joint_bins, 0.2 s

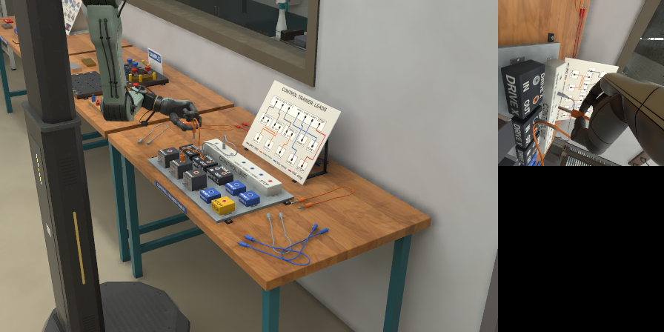R joints -57 4 78 -72 -93 23, 460 161 147, 20 -90 -37, 98 22 0, 1, tips 23 41 128, 24 68 131, 8 54 75, -13 52 67. Torso joints 774. Base. Camera -532 -1848 1078, 47 76 -44, 85 -52 1

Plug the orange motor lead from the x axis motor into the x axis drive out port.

128 129 122 128 130 133 0 128 129 128 129 127 127 128 128 128 128 128 128 128 128 128 128
